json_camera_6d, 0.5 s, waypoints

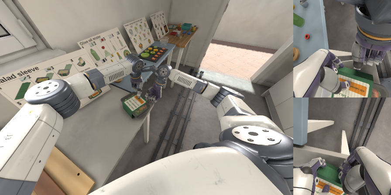R -8 17 641, -72 69 0, 37 38 85, 0, tips 21 44 80, 17 48 124, 6 43 74, -10 40 66, -22 39 59. L -45 -15 631, -3 94 34, -6 33 -94, 25, tips 15 -19 125, 15 -74 126, 6 -43 74, -10 -40 66, -21 -39 59. Base. Camera 1303, 0 -65 -76
{"right": {"position": [-0.008, 0.017, 0.641], "rotation": [-0.584, -0.615, 0.529, 0.367, 0.382, 0.848], "gripper": 0.000, "thumb": [0.021, 0.044, 0.080], "index": [0.017, 0.048, 0.124], "middle": [0.006, 0.043, 0.074], "ring": [-0.010, 0.040, 0.066], "little": [-0.022, 0.039, 0.059]}, "left": {"position": [-0.045, -0.015, 0.631], "rotation": [0.998, 0.045, -0.046, -0.058, 0.335, -0.941], "gripper": 0.025, "thumb": [0.015, -0.019, 0.125], "index": [0.015, -0.074, 0.126], "middle": [0.006, -0.043, 0.074], "ring": [-0.010, -0.040, 0.066], "little": [-0.021, -0.039, 0.059]}, "base": [0.000, 0.000, 0.000]}

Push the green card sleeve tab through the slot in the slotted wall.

{"right": {"position": [0.002, 0.010, 0.639], "rotation": [-0.584, -0.615, 0.531, 0.424, 0.326, 0.845], "gripper": 0.000, "thumb": [0.021, 0.044, 0.080], "index": [0.017, 0.048, 0.124], "middle": [0.006, 0.044, 0.075], "ring": [-0.010, 0.040, 0.066], "little": [-0.022, 0.039, 0.059]}, "left": {"position": [-0.047, -0.009, 0.636], "rotation": [0.998, 0.041, -0.036, -0.048, 0.338, -0.940], "gripper": 0.010, "thumb": [0.021, -0.031, 0.123], "index": [0.013, -0.071, 0.125], "middle": [0.006, -0.043, 0.074], "ring": [-0.010, -0.040, 0.065], "little": [-0.021, -0.039, 0.059]}, "base": [0.000, 0.000, 0.000]}
